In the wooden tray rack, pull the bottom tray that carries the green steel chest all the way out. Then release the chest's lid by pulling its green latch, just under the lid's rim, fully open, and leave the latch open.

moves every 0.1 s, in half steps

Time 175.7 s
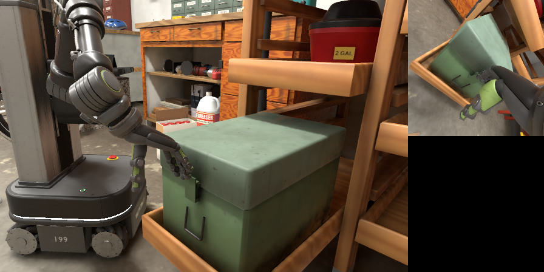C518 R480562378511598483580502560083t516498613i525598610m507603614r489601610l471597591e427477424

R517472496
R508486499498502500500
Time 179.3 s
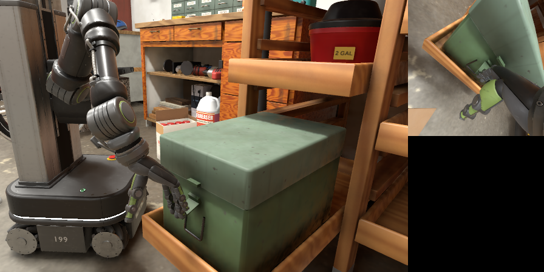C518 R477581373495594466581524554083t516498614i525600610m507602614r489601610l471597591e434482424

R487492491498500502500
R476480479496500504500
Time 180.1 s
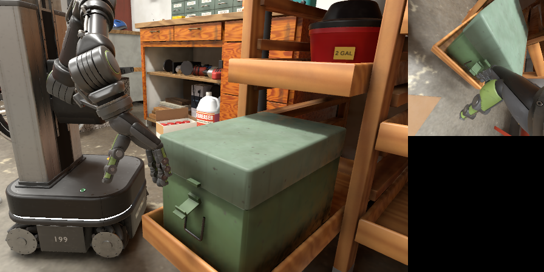C518 R468558372490591461580531552083t516498614i524601610m507602614r489601610l471597591e430474437

R487440511498502504500
R491458507
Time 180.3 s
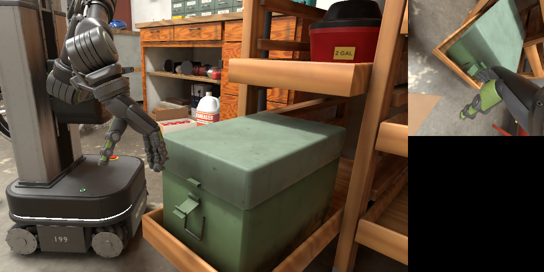C518 R466551373489591460580533551083t516498614i524601610m507602614r489601610l471597591e430472442

R496480504
R500494500
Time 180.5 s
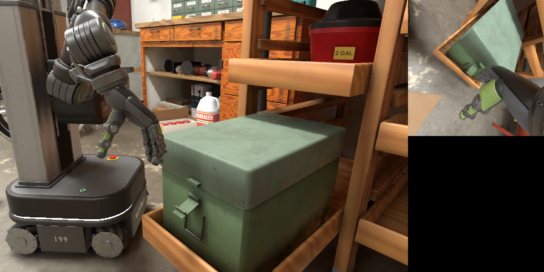C518 R465549373488591460580533550083t516498614i524601610m507602614r489601610l471597591e429472443

hold
hold
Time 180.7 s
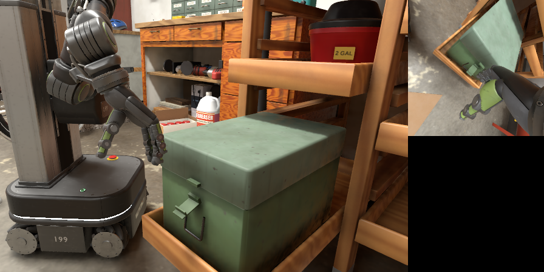C518 R466549373488591460580533551083t516498614i524601610m507602614r489601610l471597591e429472443

R500498502
hold
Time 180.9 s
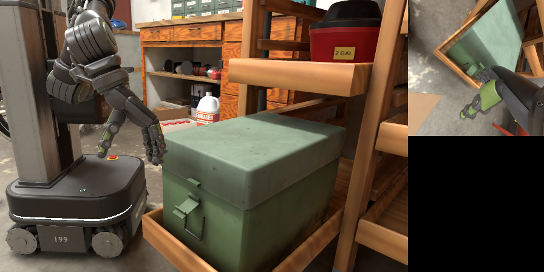C518 R466549373488591460580533551083t516498614i524601610m507602614r489601610l471597591e429472443

hold
hold
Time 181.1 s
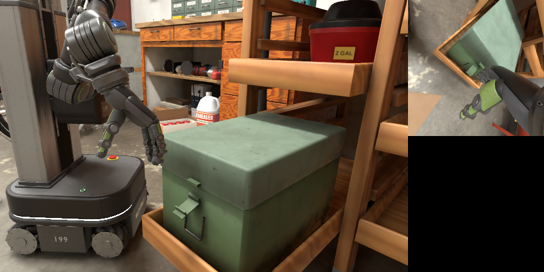C518 R466549373488591460580533551083t516498614i524601610m507602614r489601610l471597591e429472443

hold
hold
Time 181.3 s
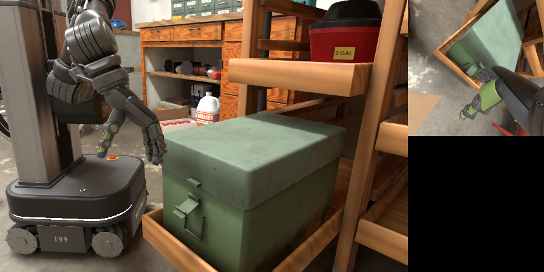C518 R466549373488591460580533551083t516498614i524601610m507602614r489601610l471597591e429472443

done
